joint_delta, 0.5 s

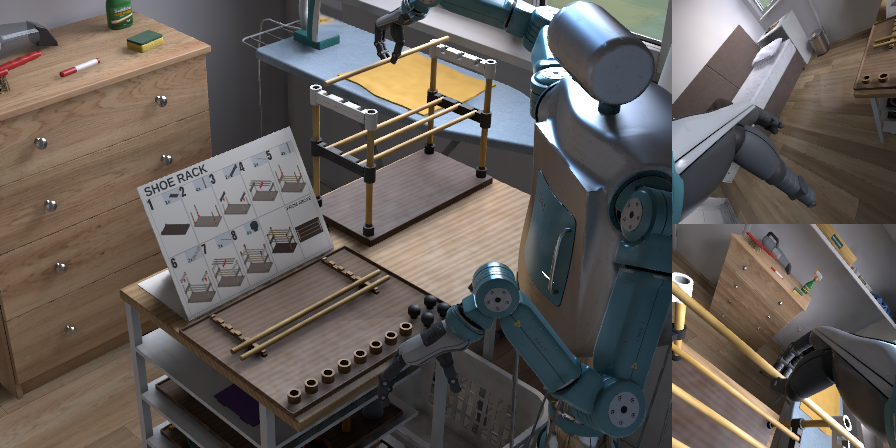R joints 90 112 -71 89 71 -74 34, 266 -739 364, 0 0 -100, 55 -83 0, 7, tips 15 35 123, 23 57 125, 6 57 125. L joints 22 28 3 127 28 -106 15, 443 310 234, 0 0 -100, -100 0 0, 96, tips 15 12 123, 21 -106 124, 4 -106 125. Torso joints 390. Base. Camera 811 1601 1362, -15 -84 -52, -98 17 0

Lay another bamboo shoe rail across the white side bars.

R506507469497519538507493t501513495i499494498m500494497 B500500500
